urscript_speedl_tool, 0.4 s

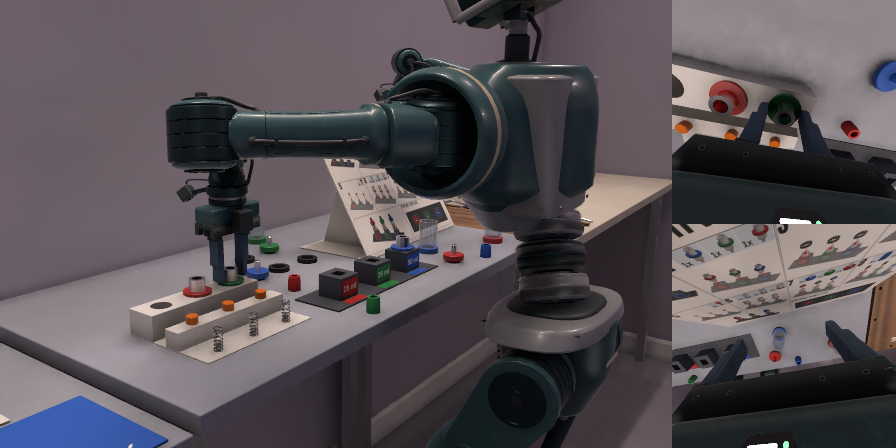R 161 189 1586, 0 100 0, 60 0 80, 110. L -183 342 1127, 1 100 0, 60 0 80, 43. Base. Camera 406, 0 22 98, 100 0 0

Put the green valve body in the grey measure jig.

speedl(in_tool([0.000, 0.000, 0.000, 0.00, 0.00, 0.00]), a=5) # right
rq_move(0) # right
speedl(in_tool([0.000, 0.000, 0.001, 0.00, 0.00, 0.00]), a=5) # left
rq_move(254) # left
set_base([0.000, 0.000, 0.000])
